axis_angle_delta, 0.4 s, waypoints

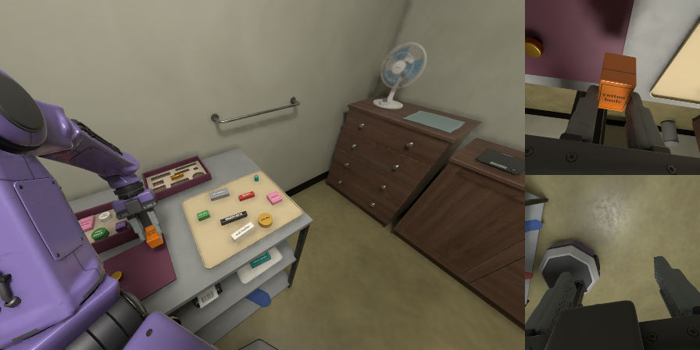R 486 -471 303, 0 0 -100, 0 -100 0, 94. L 262 461 124, -28 -42 -87, 82 -57 1, 33. Base. Camera 128 34 596, 70 31 -65, 40 -92 0

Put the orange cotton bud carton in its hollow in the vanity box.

right position: 0.0 0.0 0.0
left position: -7.7 15.0 0.5; rotation: 0.52 0.28 -0.81 1.2; gripper: 2.8
base: 0.0 0.0 0.0
